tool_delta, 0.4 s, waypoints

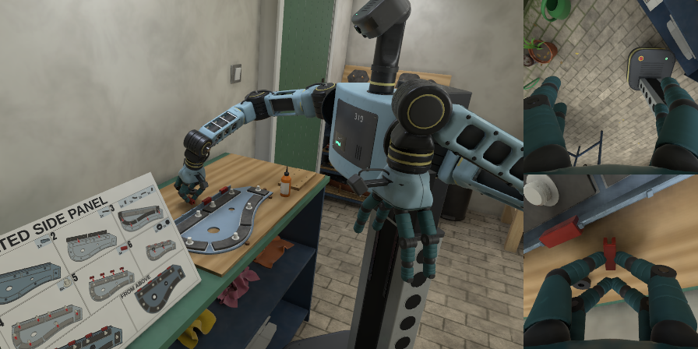R -228 574 1170, -21 94 26, -79 -1 -62, 7, tips 19 -12 130, 19 11 130, -19 6 130, -19 -4 130. L 218 320 502, 0 100 0, -29 0 96, 112, tips 19 66 131, 19 -66 131, -19 -66 131, -19 66 131. Base. Camera 1444, 2 38 92, 100 -5 0

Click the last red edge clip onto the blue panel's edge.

R527516460520505561493t500518490i500471482m500472481r500529480 L500500500500500500500 B500500500
